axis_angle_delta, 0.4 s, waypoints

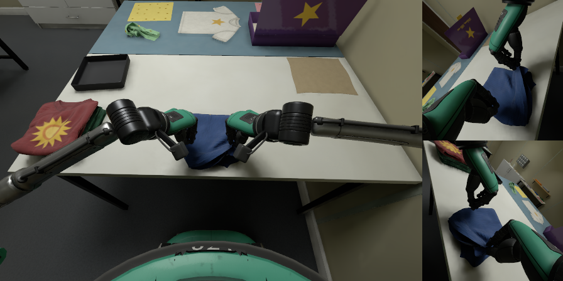R 396 -67 861, 4 3 -100, 80 59 5, 0, tips 14 41 125, 22 53 126, 3 50 126, -12 47 122, -28 49 109. L 402 66 860, 4 -3 -100, -79 60 -6, 0, tips 13 -44 124, 22 -51 126, 4 -49 125, -13 -50 122, -27 -51 109. Base. Head 0 51. Camera 121 0 1298, 54 0 -84, 0 -100 0

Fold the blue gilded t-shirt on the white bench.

right position: 2.3 -0.3 1.9; rotation: -0.73 0.69 0.03 1.0; thumb: 0.5 3.4 -1.7; index: -0.3 -2.2 -1.0; middle: 0.1 -0.9 -0.5; ring: 0.0 0.0 0.0; little: 0.0 0.0 0.0
left position: 2.3 -0.2 1.9; rotation: 0.70 0.71 0.00 0.7; gripper: 0.0; thumb: 0.1 -0.3 -0.1; index: 0.0 0.3 -0.1; middle: 0.0 0.0 -0.1; ring: 0.0 -0.1 0.0; little: 0.0 -0.1 0.0
base: 0.0 0.0 0.0
head: 0.0 -0.1
